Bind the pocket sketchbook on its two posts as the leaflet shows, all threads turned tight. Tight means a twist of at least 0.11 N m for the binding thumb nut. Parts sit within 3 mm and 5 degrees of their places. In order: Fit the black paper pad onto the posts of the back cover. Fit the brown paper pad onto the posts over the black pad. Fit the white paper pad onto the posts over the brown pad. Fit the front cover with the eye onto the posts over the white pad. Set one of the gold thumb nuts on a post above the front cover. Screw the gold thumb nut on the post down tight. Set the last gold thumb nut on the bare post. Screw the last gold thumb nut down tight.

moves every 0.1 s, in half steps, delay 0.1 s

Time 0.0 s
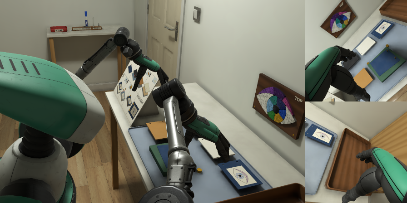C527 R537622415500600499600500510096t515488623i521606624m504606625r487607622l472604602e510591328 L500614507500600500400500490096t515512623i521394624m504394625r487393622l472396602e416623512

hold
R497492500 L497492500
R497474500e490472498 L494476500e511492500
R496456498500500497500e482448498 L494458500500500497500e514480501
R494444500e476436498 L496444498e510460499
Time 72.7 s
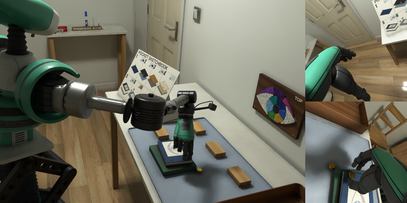C527 R538672481501600500501500400032t515523625i524570625m506570626r490540566l479540559e500602437 L361596627501600499431500427096t515512623i521394624m504394625r487393622l472396602e298609578

R500500500500382500500
R499502499499382501500
R499502499500382500500
R500502500500382500500
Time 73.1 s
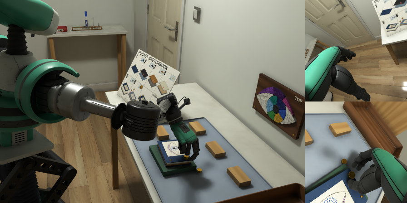C527 R538673481500600499578499438032t515523625i524570625m506570626r490540566l479540559e495600421 L361596627501600499431500427096t515512623i521394624m504394625r487393622l472396602e298609578

R500502500500380500500
R499504499500380500500
R500502497501388499500
R501502499503406500500
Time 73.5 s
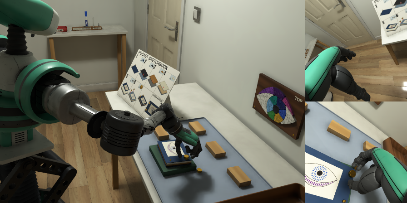C527 R538673481500600498598500522032t515523625i524570625m506570626r490540566l479540559e484598403 L361596627501600500431500427096t515512623i521394624m504394625r487393622l472396602e298609578

R501502499501420501500
R504500499501434501500
R506498500503462500500
hold
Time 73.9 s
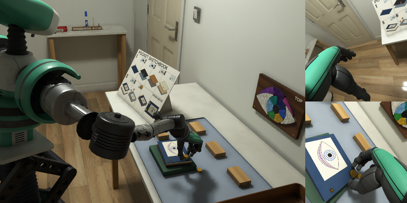C527 R538674481500600499571501570032t515523625i524570625m506570626r490540566l479540559e479596397 L361596627501600500431500427096t515512623i521394624m504394625r487393622l472396602e298609578

hold
R501498499500500500500t500501500i500499500m500499500
Rt500507500i500494500m500493500
R500500500t500512500i500488500m500488500
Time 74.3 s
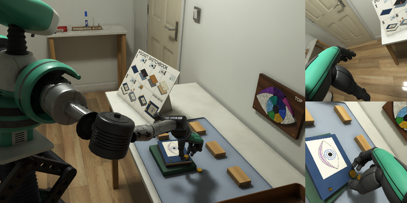C527 R538674481500600499570500572031t515524625i524569625m506569626r490540566l479540559e479596397 L361596627501600500431500427096t515512623i521394624m504394625r487393622l472396602e298609578

Rt500507500i500493500m500494500
Rt501509498i499495499m500496498r500500499
Rt502519494i498491497m500492496r500500497l500500498
Rt503528488i498486495m499487494
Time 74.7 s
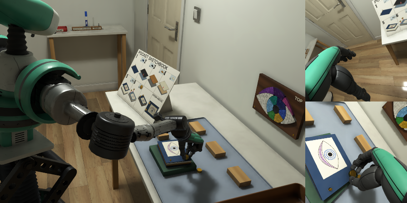C527 R538674481500600499570500572013t515533624i524562625m506561625r490540566l479540559e479596397 L361596627501600500431500427096t515512623i521394624m504394625r487393622l472396602e298609578

Rt503527488i498486494r500500497l500500497
Rt503523490i498487495r500500497
R500504500t503518492i498492497m500490495r500500497l501501498
Rt504519492i498492497r500500497l501501498
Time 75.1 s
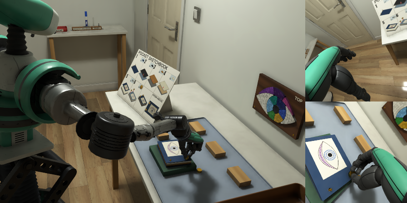C527 R538673482500600500570500572002t514540622i524556624m505558624r490540562l479540556e478596397 L361596627501600500431500427096t515512623i521394624m504394625r487393622l472396602e298609578

Rt504520491i498491497m500489495r500500497l500501498
R499506499500526500500
R499506499499566501500r500501498l500500498
R499508499500592503500t504518492i498493497m500490495r500501498l500501498
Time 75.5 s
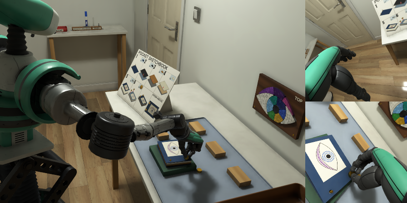C527 R538673482500600500579500561002t514540622i524556624m506558625r490540559l479541553e479596397 L361596627501600500431500427096t515512623i521394624m504394625r487393622l472396602e298609578

R500508500500602500500t503516493m500491495
R500508500500604500500t503515494i498494498m500492496r500501499l500501499
R500508500499604501500t503514494l500500499
R501508499499604501500r499501499
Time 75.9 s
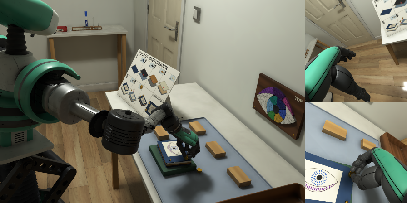C527 R538673482500600501600500492002t514540622i523556624m506558625r490541557l478542552e485598404 L360596627501600500431500427096t515512623i521394624m504394625r487393622l472396602e298609578

R501508499499602501500r499501499
R501508499499602501500i499495498
R501508499499602501500r500501499
R500508497499604501500
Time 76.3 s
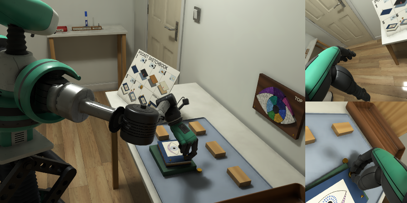C527 R538673482500600501567500426002t514540622i523556624m506558624r490542556l478542551e494602420 L360596627501600500431500427096t515512623i521394624m504394625r487393622l472396602e298609578

R500508497499604501500
R501508499499602501500
R500508497500602503500
R500508497501602501500
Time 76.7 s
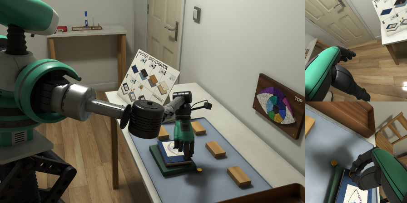C527 R538673482500600500498500400002t514540622i523556624m506558624r490543556l478542551e499607434 L360596627501600500431500427096t515512623i521394624m504394625r487393622l472396602e298609578

R500508497499602501500
R502508496499604501500
R502508496500604500500
R500506497500602500500
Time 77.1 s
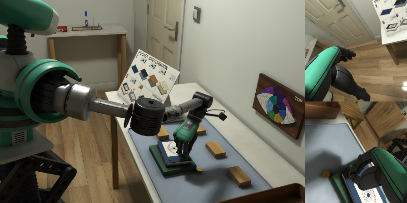C527 R538673482500600500429501429002t514539622i523555623m506558624r490543556l478542551e499609442 L360596627501600500431500427096t515512623i521394624m504394625r487393622l472396602e298609578

R502508496501602501500
R502508496501602501500
R502508496499604501500
R500506494499604501500
